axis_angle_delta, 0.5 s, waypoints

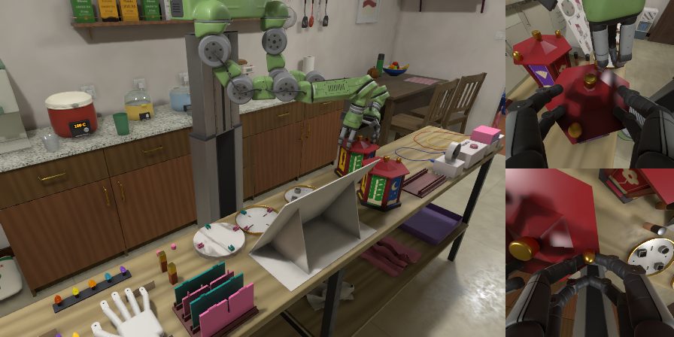R 490 141 171, -17 -4 -98, 20 -98 0, 11, tips 18 -14 146, 18 13 146, -18 5 144, -18 -7 144. L 522 251 180, 5 -82 -57, -100 -7 0, 80, tips 19 48 147, 18 -48 146, -18 -47 147, -18 46 147. Base. Camera 929 -1106 709, -53 71 -46, 80 60 0

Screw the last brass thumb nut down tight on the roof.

right position: 0.4 -0.4 0.1; rotation: 0.00 0.00 1.00 20.2; gripper: 2.3; thumb: 0.0 -0.7 0.0; index: 0.0 0.7 0.0; middle: 0.0 1.0 0.1; ring: 0.0 -0.8 0.1
left position: -0.2 -0.1 -0.4; rotation: 0.23 -0.32 -0.92 0.6; gripper: 8.0; thumb: 0.0 0.0 0.0; index: 0.0 -0.1 0.0; middle: 0.0 0.1 0.0; ring: 0.0 0.7 -0.1
base: 0.0 0.0 0.0
